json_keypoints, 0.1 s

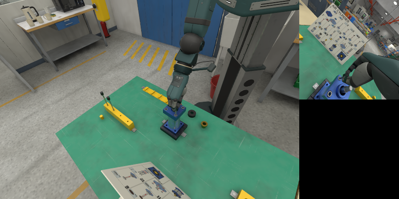R 439 463 210, 0 0 -100, 65 76 0, 3, tips 16 35 124, 16 60 126, 7 45 63. Base. Camera 514 822 645, 5 -69 -72, -99 4 -11
{"arm": {"points": [438.5, 462.9, 329.7, 431.3, 454.1, 209.7, 445.9, 471.2, 209.7], "thumb": [15.5, 34.9, 124.4], "index": [15.6, 59.6, 125.6], "middle": [6.5, 45.2, 62.6]}, "base": [0.0, 0.0, 0.000]}

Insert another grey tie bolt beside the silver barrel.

{"arm": {"points": [438.5, 463.1, 313.7, 432.2, 455.4, 193.7, 445.3, 470.7, 193.8], "thumb": [16.1, 42.6, 122.3], "index": [16.6, 51.8, 123.4], "middle": [6.5, 45.1, 63.3]}, "base": [-0.3, 0.0, 0.000]}
